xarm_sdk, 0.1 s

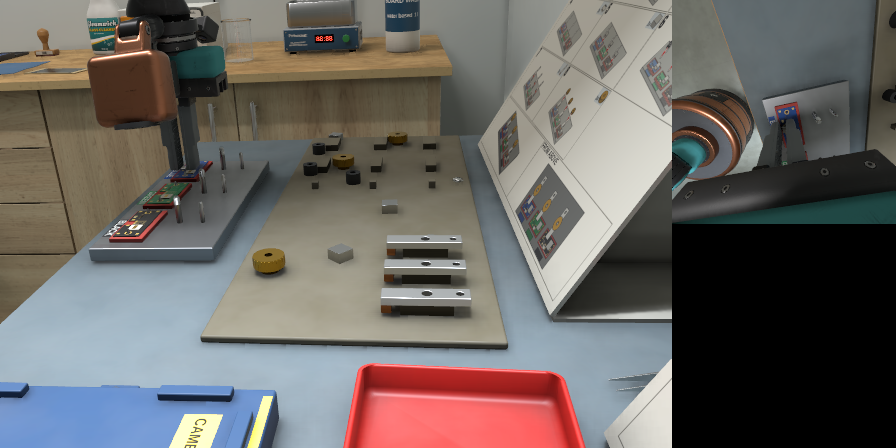R 686 89 31, 0 0 -100, 97 -23 0, 7. Camera 769 -625 230, 11 92 -38, 99 -14 -5
arm.set_servo_cartesian([685.5, 89.2, 31.2, -180.0, -0.2, 76.9])
arm.set_gripper_position(51)

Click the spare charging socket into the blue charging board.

arm.set_servo_cartesian([686.1, 89.2, 33.4, -180.0, -0.2, 76.9])
arm.set_gripper_position(40)
